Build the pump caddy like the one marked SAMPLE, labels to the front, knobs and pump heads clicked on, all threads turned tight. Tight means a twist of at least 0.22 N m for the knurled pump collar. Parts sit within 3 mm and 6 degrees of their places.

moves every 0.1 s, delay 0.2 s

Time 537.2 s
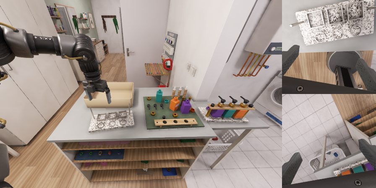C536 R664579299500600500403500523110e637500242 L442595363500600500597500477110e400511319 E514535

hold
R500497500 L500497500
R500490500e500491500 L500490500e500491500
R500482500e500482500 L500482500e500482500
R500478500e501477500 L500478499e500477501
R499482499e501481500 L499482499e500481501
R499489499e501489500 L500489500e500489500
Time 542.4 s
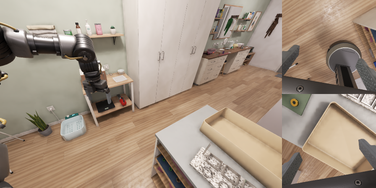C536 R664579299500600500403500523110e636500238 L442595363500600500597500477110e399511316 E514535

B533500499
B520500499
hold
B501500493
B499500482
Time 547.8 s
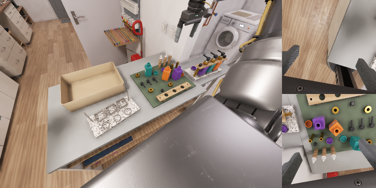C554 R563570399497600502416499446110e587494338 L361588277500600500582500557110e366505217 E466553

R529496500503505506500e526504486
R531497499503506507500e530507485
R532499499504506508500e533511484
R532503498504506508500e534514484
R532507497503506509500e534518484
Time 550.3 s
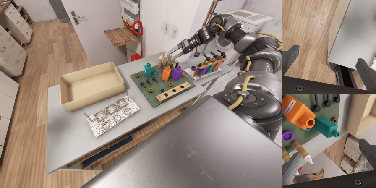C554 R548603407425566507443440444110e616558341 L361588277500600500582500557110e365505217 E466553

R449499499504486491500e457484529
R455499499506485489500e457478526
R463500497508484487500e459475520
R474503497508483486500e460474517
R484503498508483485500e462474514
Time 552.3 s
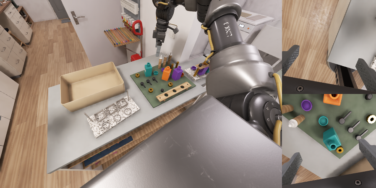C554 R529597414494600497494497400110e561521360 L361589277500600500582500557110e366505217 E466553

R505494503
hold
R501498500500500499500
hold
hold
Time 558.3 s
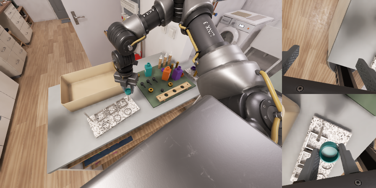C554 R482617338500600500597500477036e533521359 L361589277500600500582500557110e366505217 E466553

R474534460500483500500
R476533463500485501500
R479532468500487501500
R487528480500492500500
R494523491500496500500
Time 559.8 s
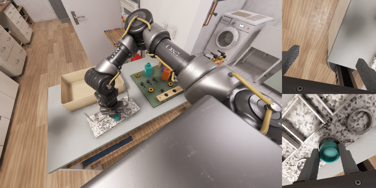C554 R465642313500600500599500513036e502541350 L361589277500600500582500557110e366505217 E466553

R500505500
R500506500
R501506500
R501505500
hold
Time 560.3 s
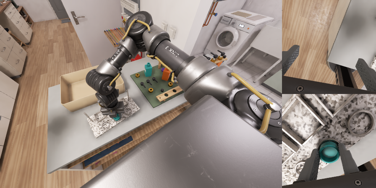C554 R466645313500600500599500513036e502543351 L361589277500600500582500557110e366505217 E466553

R500501500
hold
hold
R500501500500500500511
hold
hold
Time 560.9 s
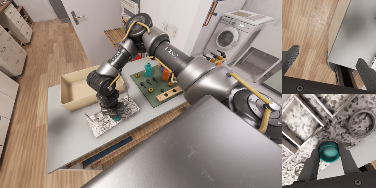C554 R466646313500600500599500513036e502544351 L361589277500600500582500557110e366505217 E466553

hold
R501496501
R502487502
R509480509500499500500
R521479520500496500500
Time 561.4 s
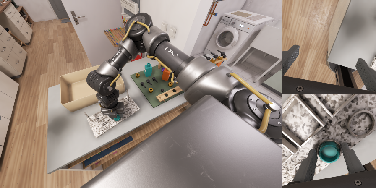C554 R466645313500600500599500513047e502544351 L361589277500600500582500557110e366505217 E466553

R532482532500493500500e544481520
R539485539499492500500e553482521
R541487542499492500496
R541487542500492500500
R541487542501492500500
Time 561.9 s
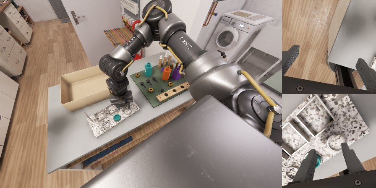C554 R478636326500600499598501521047e517536357 L361588277500600500582500557110e366505217 E466553

R541486542500492499500
R541486542500492499500e557488504
R541487542500492500500e555489500
R542487542500492500500
R541486542500492500500
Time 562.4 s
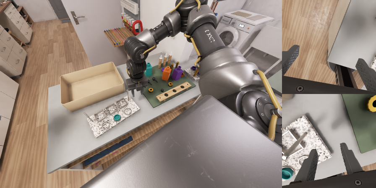C554 R498630347500600499594500535043e546530363 L361589277500600500582500557110e366505217 E466553

R541486542501492499500
R541487541501492499500
R541487541500492500500e537497491
R541487541500492500500e534495490
R541486543500491500500
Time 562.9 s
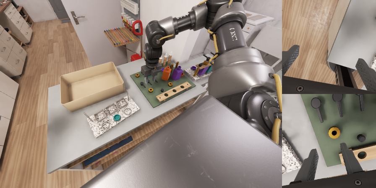C554 R518623367500600500588500547043e571528361 L361588277500600500582500557110e366505217 E466553

R541487542501491499500
R540487542501491500500
R541487542501492499500
R539487540500492500500
R535488536500493499500e503495497
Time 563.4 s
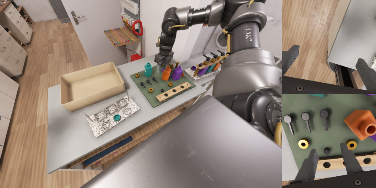C554 R537617388500600499581501559043e585527357 L361589277500600500582500557110e366505217 E466553

R526494527501494500500
R516503516
R507508507
R502506502500500499500
hold
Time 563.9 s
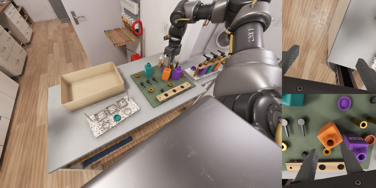C554 R551614401500600500575501566043e587526355 L361589277500600500582500557110e366505217 E466553

hold
hold
R500507500
R500515500e503513502
R500522500501501500500e505520503
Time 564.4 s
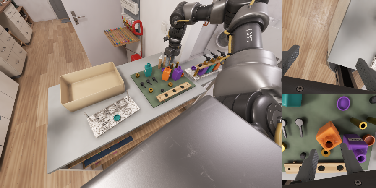C554 R551615402500600500575500566043e587527356 L361589277500600500582500557110e366505217 E466553

R500524500
R500521500
R500515500
R500507500e502509501
Re502505500
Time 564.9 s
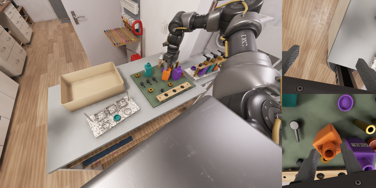C554 R551625401501600500576499566043e587534357 L361588277500600500582500557110e366505216 E466553

hold
R500500500500500500474
hold
hold
hold
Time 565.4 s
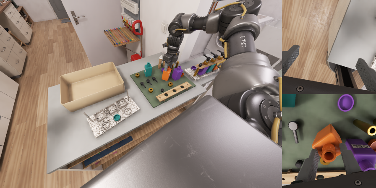C554 R551626402500600500576499565034e588535358 L361588277500600500582500557110e366505217 E466553

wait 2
R499498499500500501492
R498491499
R495483496
R483479487500502500500
R470479477500503499500
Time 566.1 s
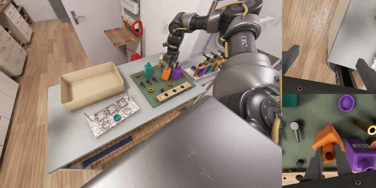C554 R550624401500600501576500565022e588535357 L361588277500600500582500557110e366505216 E466553

R460479469499504499500
R456479466499505500500
R454478465500506500500e481484503
R455478465500505500500e476478502
R455477465500505500500e472474501
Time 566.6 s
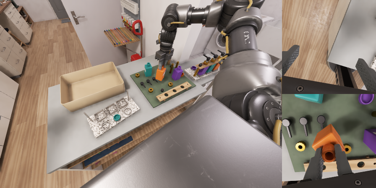C554 R534614389500600500580500560022e585530358 L361588277500600500582500557110e366505217 E466553

R456476465499505501500e471476500
R455475466499505501500e469476499
R455474466499505500500e465469495
R456474466500505500500e462469493
R456475466500505500500e462475493
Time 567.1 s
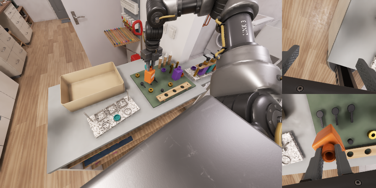C554 R513603372500600500585500553022e572519358 L361589277500600500582500557110e366505217 E466553

R455479464500506500500e461482495
R454485464499506500500e458485494
R453491464499506500500
R452496464499505500500
R451498463500505501500
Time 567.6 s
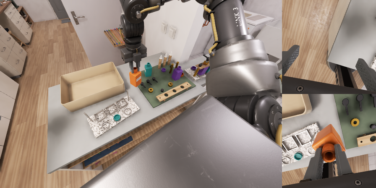C554 R491593355501600500589499545022e552507355 L361589277500600500582500557110e366505217 E466553

R452501463500506501500
R453507463500506500500
R454515464500505500500e447507487
R455522465500505500500e447512486
R457526468500505501500e450517486
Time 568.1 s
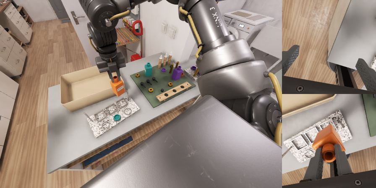C554 R468594337501600500593499536022e528506350 L361588277500600500582500557110e366505217 E466553

R458530468500505501500e451521485
R460530469500505501500
R463529471500504500500
R467527474500504500500
R478525483
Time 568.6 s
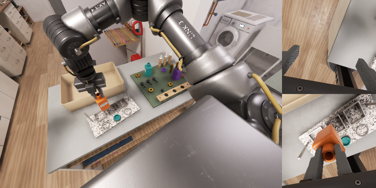C554 R447608321500600500596499528022e503514343 L361589277500600500582500557110e366505217 E466553

R490522492
R498514499
hold
hold
hold
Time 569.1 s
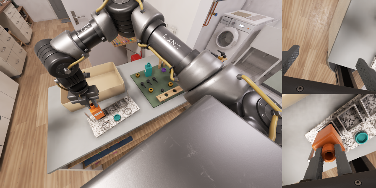C554 R440618315501600500597499526022e492524337 L361589277500600500582500557110e366505217 E466553

hold
R500500500
hold
R501501501
R501502500500501500500
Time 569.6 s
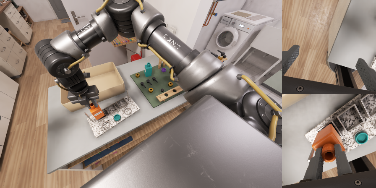C554 R440618315501600500597499526022e492524338 L361589277500600500582500557110e366505217 E466553

R501503500
R501504500
R501505500
R501506500
R500506500
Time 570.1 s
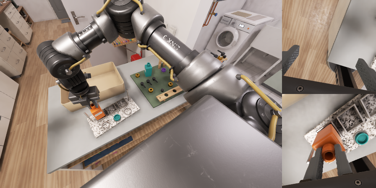C554 R440619316501600500597499525022e491525338 L361589277500600500582500557110e366505217 E466553

R500506500
R500506500
R500506500
R500506500
R501505500
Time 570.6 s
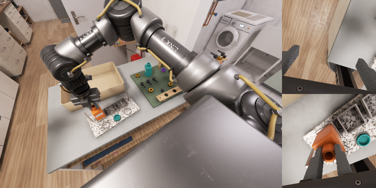C554 R440622316501600500597499525022e491527338 L361589277500600500582500557110e366505217 E466553

R501503500
hold
hold
R500501500500500500514
hold
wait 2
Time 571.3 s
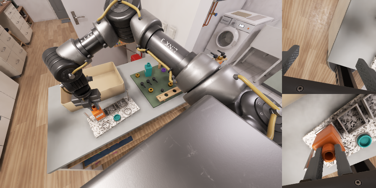C554 R440624316500600500597499525022e490528339 L361589277500600500582500557110e366505217 E466553

hold
hold
R501494500
R502484500
R509478505500498500518
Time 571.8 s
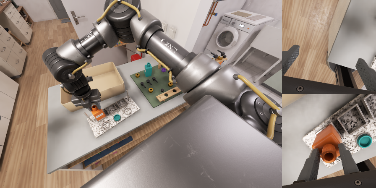C554 R440624316500600500597499525036e490528338 L361589277500600500582500557110e366505217 E466553

R520480513500494500500e522480511
R533487521500490500500e533483519
R544494528500487500500e542488525
R551499533500485500500e549493528
R553501535499484500500e552494527
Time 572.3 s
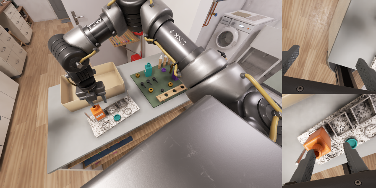C554 R449616321500600501594500534054e498521342 L361589277500600500582500557110e366505217 E466553

R553501534499484500500
R553501533500485500500
R552500533500485500500
R552501533500484499500
R553501534500483499500e556499510
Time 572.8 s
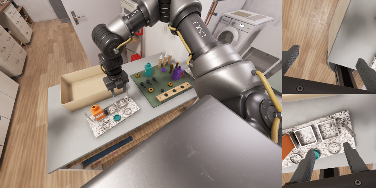C554 R474617338499600500582500557054e523519355 L361589277500600500582500557110e366505217 E466553

R553501534500483500500e556499506
R552500534500484500500
R552500533500484500500
R552499533501484500500e557511500
R552495534501484500500e557512497
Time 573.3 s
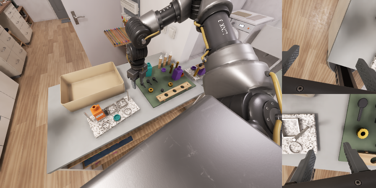C554 R499617354500600499564501577054e551519360 L361588277500600500582500557110e366505217 E466553

R551491533500484499500
R551487533500484499500
R550484532500484500500
R550482532500485500500
R550483532501485500500
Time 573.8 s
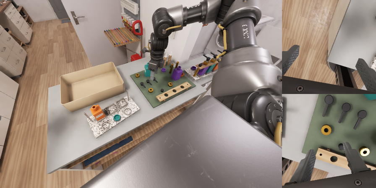C554 R524613371500600500541501591054e578523358 L361589277500600500582500557110e365505216 E466553

R550485532501485499500e529499486
R550491533500484499500e523500488
R550499533500484499500e518505492
R551509533500484499500e515509495
R550517533501484499500e512511497
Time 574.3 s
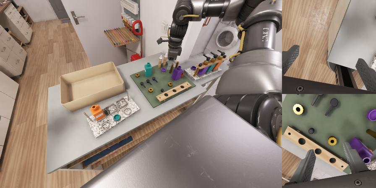C554 R548606386499600499516501599054e595524351 L361588277500600500582500557110e366505217 E466553

R549522533501485500500e507512500
R549524532501485500500e505517502
R547526531501485499500e500519505
R545528530501485499500e495521508
R537536526501487499500e492525510
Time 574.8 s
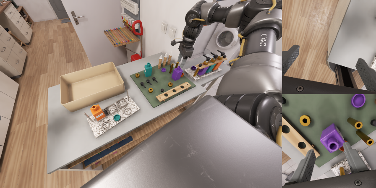C554 R572616402499600499491501600054e600530350 L361589277500600500582500557110e365505217 E466553

R525547518501492499500e491532511
R512549509e494531508
R504540504e497526505
R500525501e499517502
R499511500e499508501
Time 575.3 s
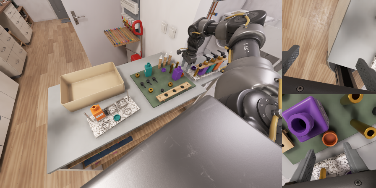C554 R586635411500600499477501597054e597542354 L361588277500600500582500557110e366505216 E466553

Re499502500
hold
hold
hold
R499510500500499501500
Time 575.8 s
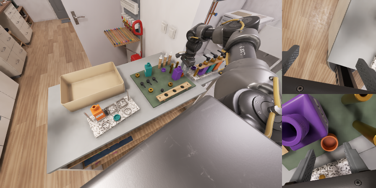C554 R586639411500600500477500597054e597546355 L361588277500600500582500557110e366505217 E466553

R498519500
R498522501
R498519501
R499511500
hold
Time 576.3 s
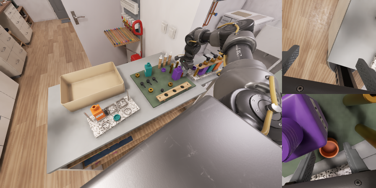C554 R585646411500600500476500597054e595549356 L361588277500600500582500557110e366505217 E466553

hold
R500499500500500500478
hold
hold
hold
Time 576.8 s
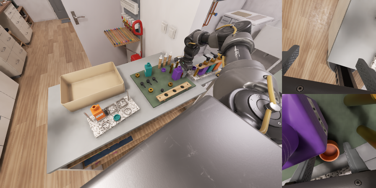C554 R585648411500600500476500597052e595551356 L361588277500600500582500557110e366505217 E466553

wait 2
R500498500500500500493
R500489500500500500504
R500477500
R500461499
R499449499
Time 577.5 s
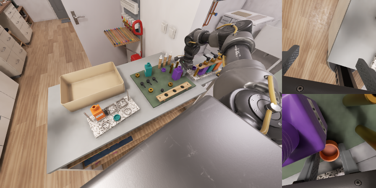C554 R585645411500600500476500597037e595550356 L361588277500600500582500557110e366505216 E466553

R494443495
R487444491500501500500
R475452484500503500500
R465459478500505500500
R459466473499506499500
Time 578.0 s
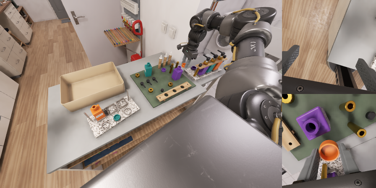C554 R582621409499600501477499597037e599539353 L361588277500600500582500557110e366505217 E466553

R457467472499506500500
R456469472499505500500
R456470471499505500500
R455474470499506500500e486472499
R453480469499506500500e484472499
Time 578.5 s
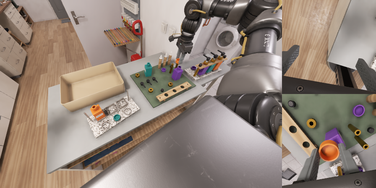C554 R562604397500600501485499599037e600529350 L361588277500600500582500557110e366505217 E466553

R452495467500506501500e482479502
R453509466499506501500
R455521466499506501500
R456527468499506501500
R457530468499506501500
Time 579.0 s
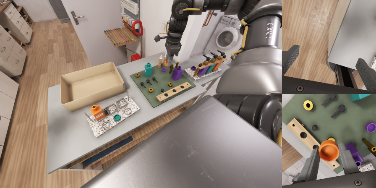C554 R540601381500600501495499600037e593519351 L361589277500600500582500557110e366505217 E466553

R457530468499506501500
R456528467500505500500
R455526465500505500500
R455520464500506501500
R455516462499506501500
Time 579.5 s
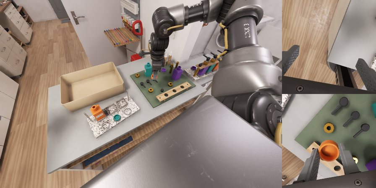C554 R520614365500600501505499600037e578522357 L361589277500600500582500557110e366505217 E466553

R455510462499506501500e449501506
R455507461500506500500e445498503
R455505461500507500500e443497499
R455505460500507500500e442499496
R456507460499506500500e442502493
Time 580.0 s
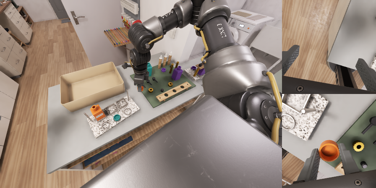C554 R498620347500600500515500599037e553523361 L361588277500600500582500557110e366505217 E466553

R456509460500506501500e442504490
R458513460500506501500
R459515460500506500500
R459517459500506500500
R459518460500506500500
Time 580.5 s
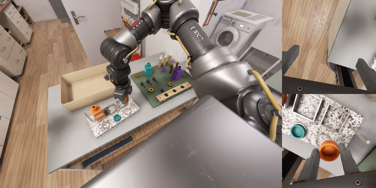C554 R477625328500600500526500597037e524525357 L361588277500600500582500557110e366505217 E466553

R460519460500506501500
R461519460500506501500
R465518464500505501500e457516472
R470517470500504500500
R481518481500503500500
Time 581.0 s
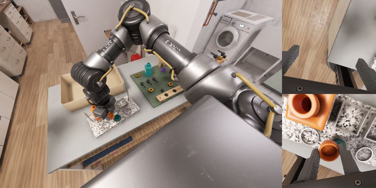C554 R457634308500600500535500594037e498534346 L361589277500600500582500557110e366505217 E466553

R491518491
R499513498
hold
hold
hold
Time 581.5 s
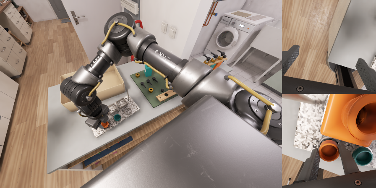C554 R451641301500600500539500592037e487541339 L361588277500600500582500557110e366505217 E466553

hold
R499501500
R499502501
R500503501
R500503501
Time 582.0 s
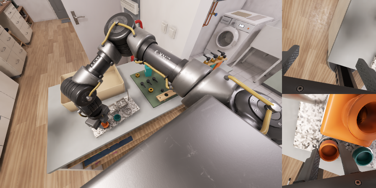C554 R451642301500600500538500592037e487541339 L361588277500600500582500557110e366505217 E466553

R500504500
R500505500
R500505500
R500505500
R500504500
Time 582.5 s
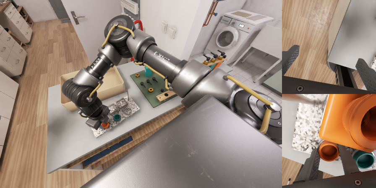C554 R450644301500600500538500592037e487542339 L361588277500600500582500557110e366505217 E466553

R500503500
hold
hold
R500501500500500500511
hold
hold
